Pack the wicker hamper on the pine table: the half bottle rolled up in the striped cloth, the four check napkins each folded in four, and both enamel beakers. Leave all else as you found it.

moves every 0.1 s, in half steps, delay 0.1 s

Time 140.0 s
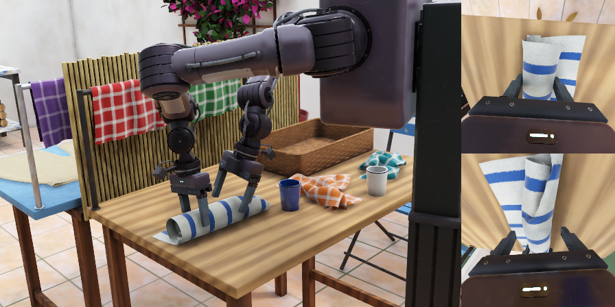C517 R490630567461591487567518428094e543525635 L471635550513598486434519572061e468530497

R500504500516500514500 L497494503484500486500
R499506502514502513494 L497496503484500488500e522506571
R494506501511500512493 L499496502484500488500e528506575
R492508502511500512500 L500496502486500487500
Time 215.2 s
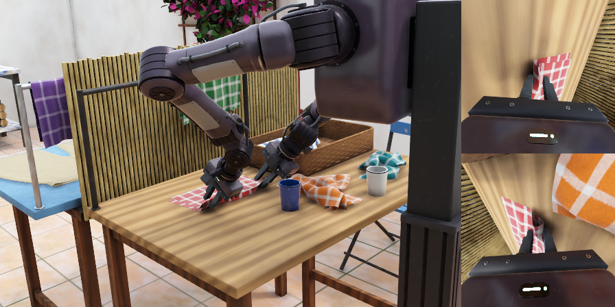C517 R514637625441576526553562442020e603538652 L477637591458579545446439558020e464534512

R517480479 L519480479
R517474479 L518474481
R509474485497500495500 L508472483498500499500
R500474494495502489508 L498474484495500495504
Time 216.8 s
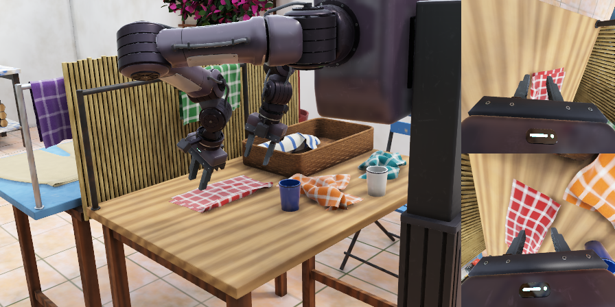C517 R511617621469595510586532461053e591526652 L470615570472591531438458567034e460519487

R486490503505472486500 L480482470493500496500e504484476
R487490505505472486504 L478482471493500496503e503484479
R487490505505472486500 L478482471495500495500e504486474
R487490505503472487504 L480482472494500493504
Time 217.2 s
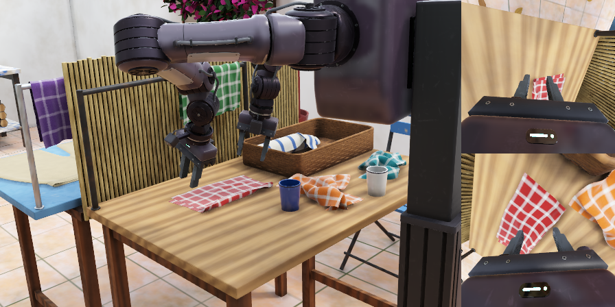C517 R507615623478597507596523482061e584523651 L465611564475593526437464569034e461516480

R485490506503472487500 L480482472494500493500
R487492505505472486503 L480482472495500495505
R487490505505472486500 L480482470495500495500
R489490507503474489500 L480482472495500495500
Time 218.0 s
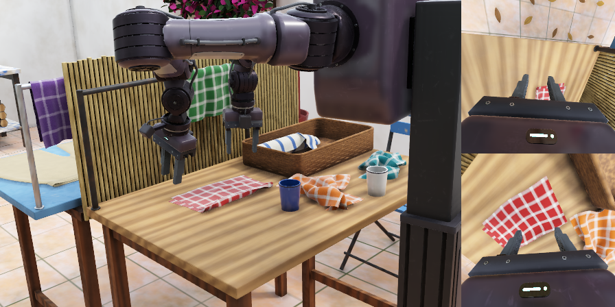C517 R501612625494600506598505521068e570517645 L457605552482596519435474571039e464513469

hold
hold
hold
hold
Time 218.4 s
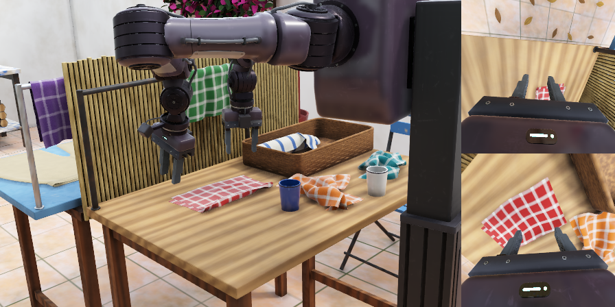C517 R501612626494600506597505523068e570516645 L456604552482596520435473571039e464513469

hold
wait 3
R504500501 L505498503
hold
R504500501
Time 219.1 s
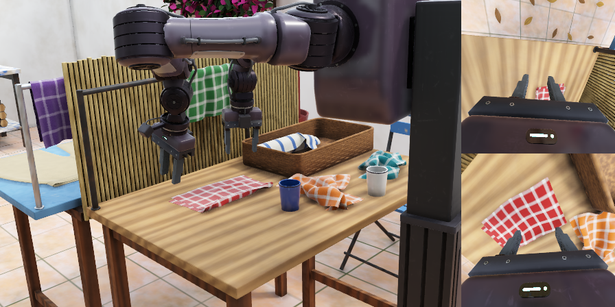C517 R501612626494600506597505523071e570517645 L456604552482596520435473571039e464513469

hold
hold
R498504499500496498500
R493512496500488498500
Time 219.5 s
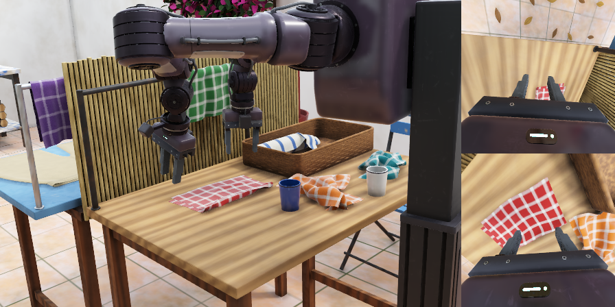C517 R501612626494600506597505523071e570517645 L456604552482596520435473571039e464513469

R485520491500482498500
R479526491497476497500
R479530491497472495500
R479532491499472496500
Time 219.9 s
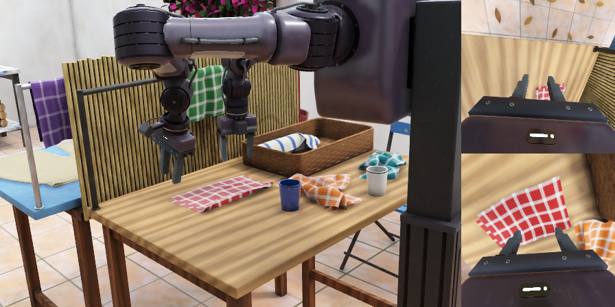C517 R497618624496600504592502538071e565519642 L456604552482596520435473571039e464513469

R477530491500472498500
R479530491497472497500
R477532491497472497500
R479534491497476497500
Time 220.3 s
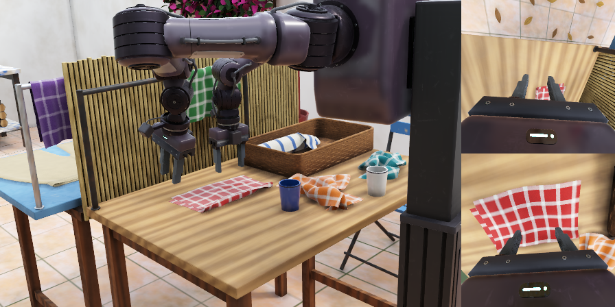C517 R491625622499600502582500557071e558522637 L456604552482596520435473571039e464513469

R483536492498482499500
R486536495500488500500
R491540496500494500500
R493540498
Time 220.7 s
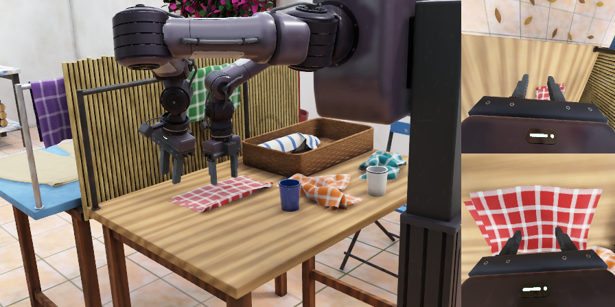C517 R487634621500600500574500567071e552527630 L456604552482596520435473571039e464513469

R498532499
R500520498
R501510498
R502502500
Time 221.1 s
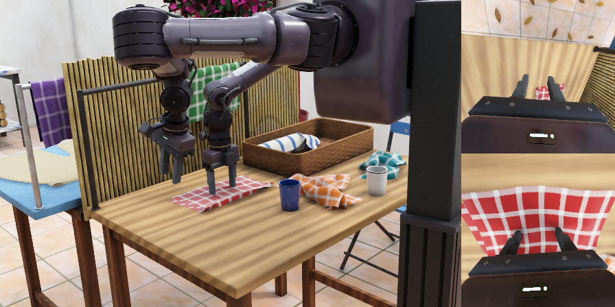C517 R485640620500600500574500568071e549532626 L456604552482596520435473571039e464513469

hold
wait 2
R504502499
R504504499
R504504499
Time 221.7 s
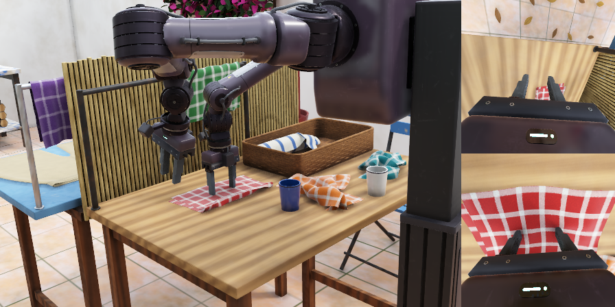C517 R485641620500600500574500567071e549532626 L456604552482596520435473571039e464513469

R504504501
R504506501500500500497
R504506501500500500490
R504508501500500500490
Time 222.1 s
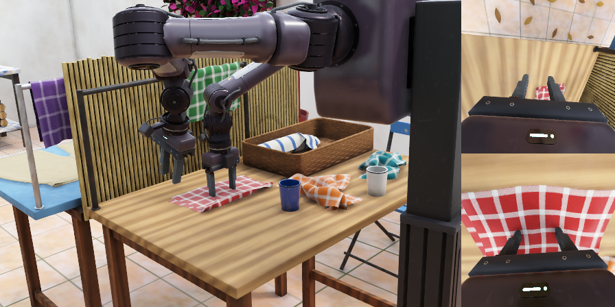C517 R485642620500600500574500568071e549533626 L456604552482596520435473571039e464513469

R504506501500500500490
R504506501500500500503
R504506501500500500497
hold
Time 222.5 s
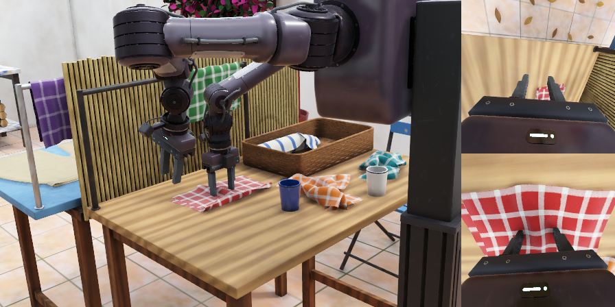C517 R485642620500600500574500568062e549533626 L456604552482596520435473571039e464513469

R504504501
R504504501500500500490
R504504501500500500494
R504506501500500500505
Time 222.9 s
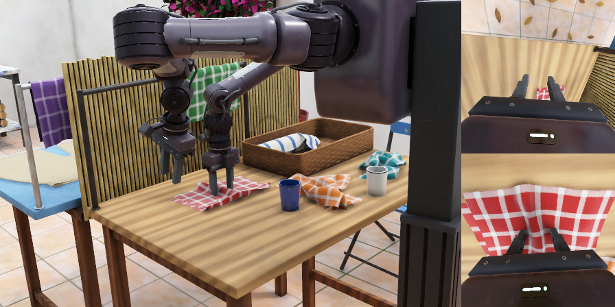C517 R485642620500600500574500568051e549533626 L456604552482596520435473571039e464513469

hold
R504504501
hold
hold
R504506501500500500492
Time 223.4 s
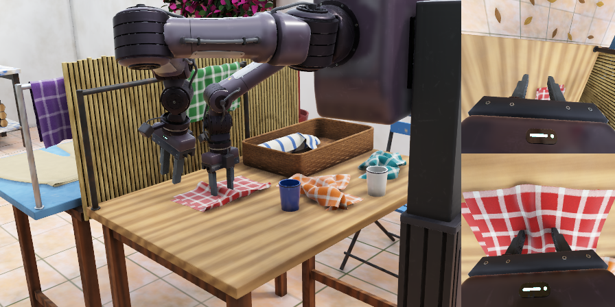C517 R485642620500600500574500568055e549533625 L456604552482596520435473571039e464513469

hold
R506504500
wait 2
R504506499
R504506499500500500496
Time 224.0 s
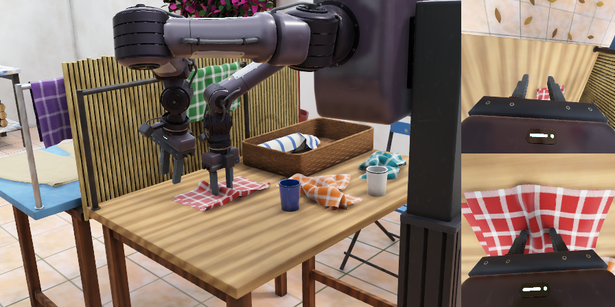C517 R485642620500600500574500568048e549533626 L456604552482596520435473571039e464513469

R504504501
R506504500500500498494
hold
R506506500500500500495
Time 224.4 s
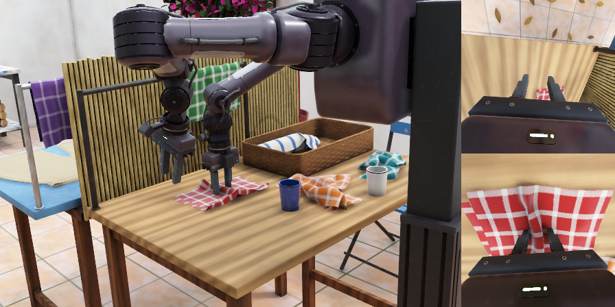C517 R485642620500600500573500568039e549533625 L456604552482596520435473571039e464513469

hold
R506504500500500500494
hold
R504506501500500500494
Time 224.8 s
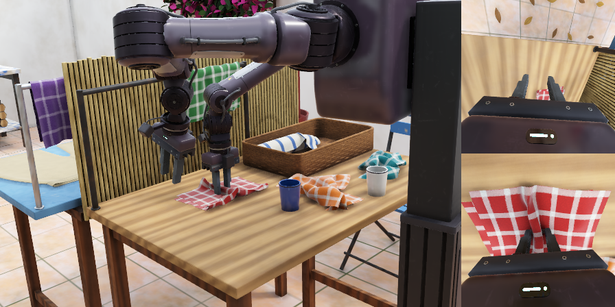C517 R485642620500600500573500568029e549533626 L456604552482596520435473571039e464513469

hold
R506504500500500500494
hold
R504504501500502500494
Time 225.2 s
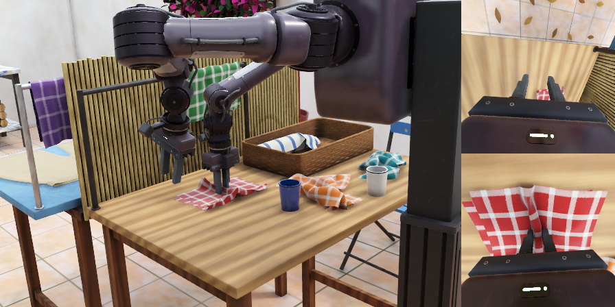C517 R485642620500600500573500568019e549533626 L456604552482596520435473571039e464513469

R504506501
R506506500500500500494
hold
hold
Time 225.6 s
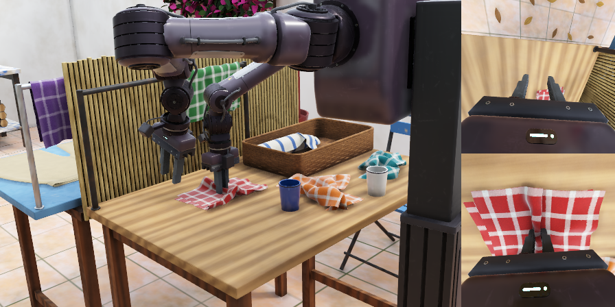C517 R485642620499600500573500568013e549533626 L456604552482596520435473571039e464513469

hold
hold
R506504500500500498490
hold
R507506502502500500495
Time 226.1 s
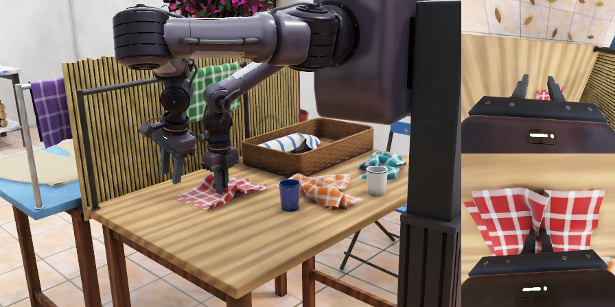C517 R485642620500600500573500568011e549533625 L456604552482596520435473571039e464513469

R507506502502500500495
R507506502500500500495
hold
hold
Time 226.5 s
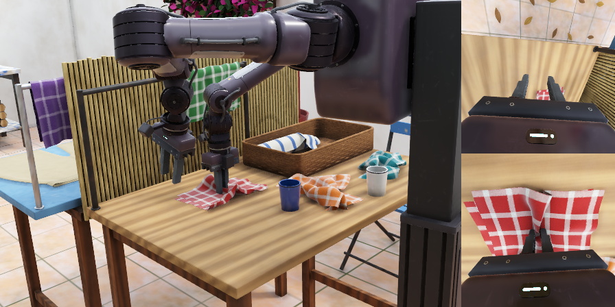C517 R485642620500600500573500568011e549533625 L456604552482596520435473571039e464513469

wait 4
R507500502
R507492502
R505478503
R504466501
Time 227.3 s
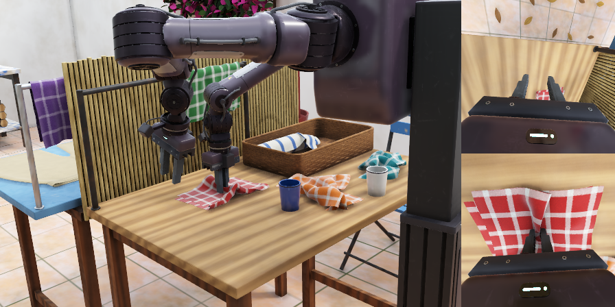C517 R485641620500600500573500568010e549533626 L456604552482596520435474571039e464513469

R506462500
R506460500500500500495
R506462500
R507462502
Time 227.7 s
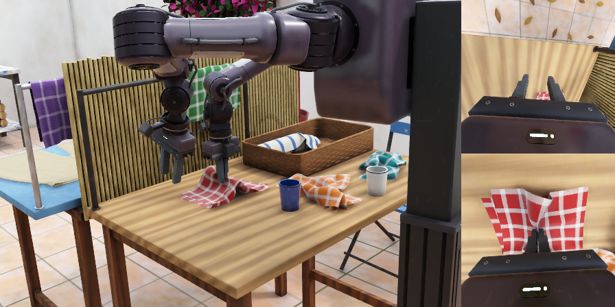C517 R486632621500600501573500568003e551528629 L456604552482596520435473571039e464513469

R507462504502500501500
R507462502
R509464502502500501500
R509462502
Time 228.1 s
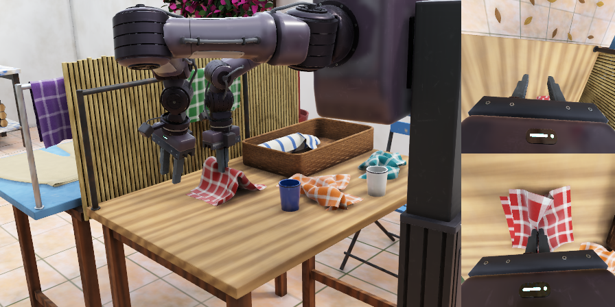C517 R487624621499600502573499568003e553523632 L456604552482596520435473571039e464513469

R509462502500500502500
R507462502502500501500
R509464502502500501500
R507462502503500503500
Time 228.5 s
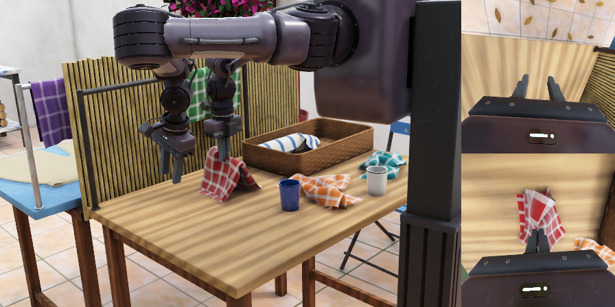C517 R488616622498600504573499568003e556518635 L456604552482596520435473571039e464513469

R507464504
R509466504
R507472502500500502500
R504480501
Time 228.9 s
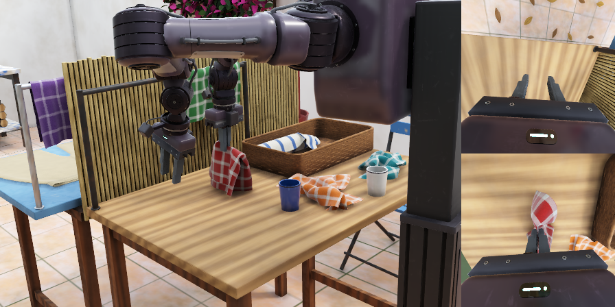C517 R489608622496600505573499568003e558514637 L456604552482596520435473571039e464513469

R504490499
R504496499
hold
hold
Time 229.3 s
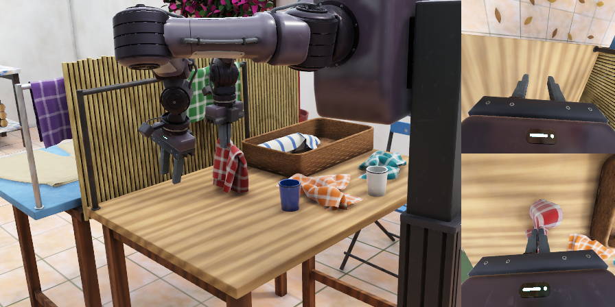C517 R489607622496600505573500568003e559512637 L456604552482596520435473571039e464513469

hold
hold
hold
hold
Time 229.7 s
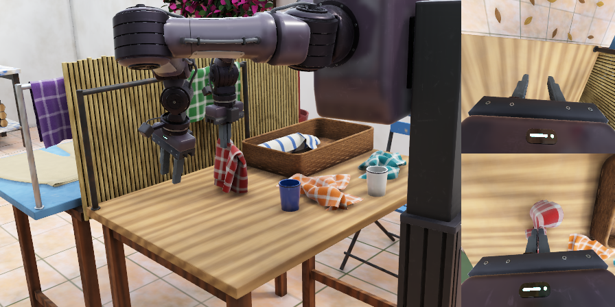C517 R489607622496600505573500568003e559512637 L456604552482596520435473571039e464513469

hold
hold
hold
hold
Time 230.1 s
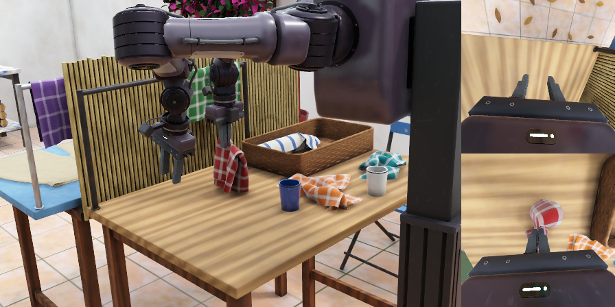C517 R489607622496600505573500568003e559512637 L456604552482596520435473571039e464513469

hold
hold
hold
L504504507500500494500
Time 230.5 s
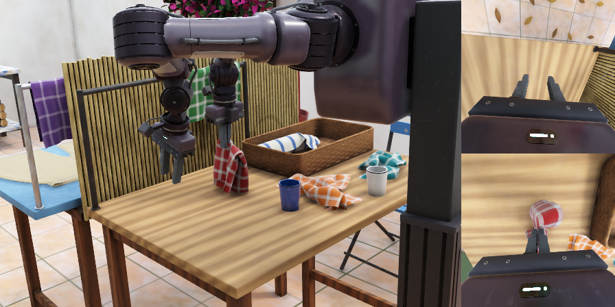C517 R489607622496600505573500568003e559512637 L456604552482596520435473571039e464513469

L504508515505500488500
L506514525508500483500
L507518533511500479500
L508522539514500474500
